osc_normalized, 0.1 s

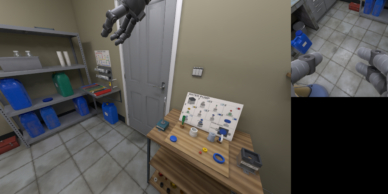R 412 473 702, -45 58 -68, 86 49 -15, 62, tips 0 -43 177, 15 41 178, -15 41 178. Base. Camera 126 57 641, 70 57 -42, 63 -78 0

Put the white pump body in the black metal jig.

[0.216, -0.010, -0.135, 0.008, 0.067, -0.182, 0.19, 0.000, 0.000, 0.000, 0.000, 0.000, 0.000, 0.000, 0.000, 0.000, 0.000, 0.000, 0.000]
